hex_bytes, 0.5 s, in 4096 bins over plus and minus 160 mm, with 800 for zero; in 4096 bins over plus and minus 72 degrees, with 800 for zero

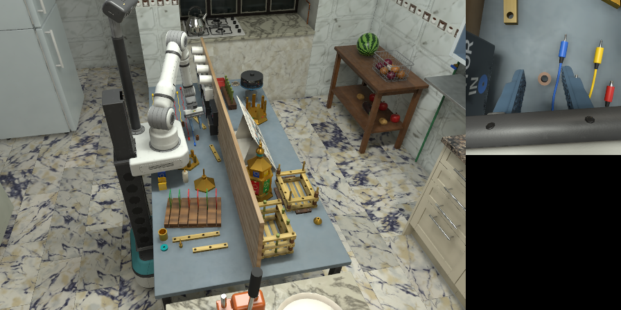R -216 1279 1792, 19 89 -42, -90 -1 -43, 42. Base. Camera 1369, 0 64 77, 100 0 0

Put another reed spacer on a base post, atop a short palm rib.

7987F98AF8097FF7F09DF800800800
